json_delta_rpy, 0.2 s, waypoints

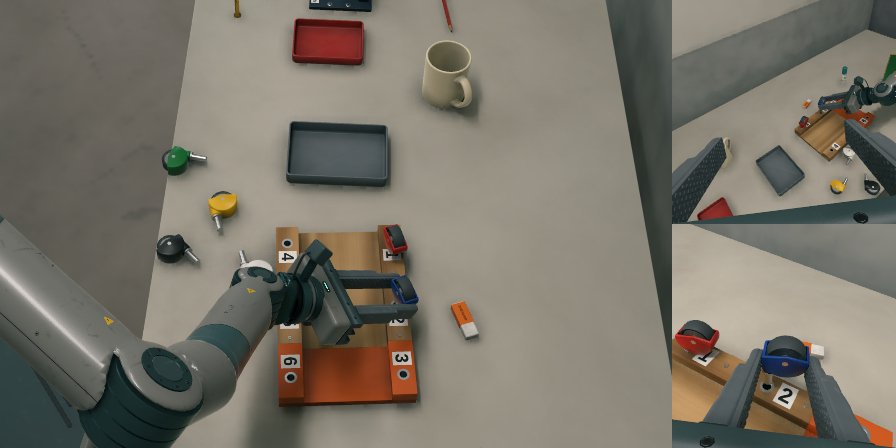R 631 -538 83, 85 -18 -50, -20 -98 0, 46. L 604 -13 538, 30 -78 -54, -93 -37 1, 128. Camera 52 -1121 1392, 36 46 -81, 81 -58 3

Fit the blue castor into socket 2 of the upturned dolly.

{"right": {"position": {"x": -0.2, "y": 0.7, "z": -6.6}, "rotation": {"roll": 0.1, "pitch": 0.0, "yaw": 0.0}, "grip": 0.28}, "left": {"position": {"x": -0.2, "y": 0.0, "z": 0.1}, "rotation": {"roll": -0.1, "pitch": -0.1, "yaw": 0.0}}}
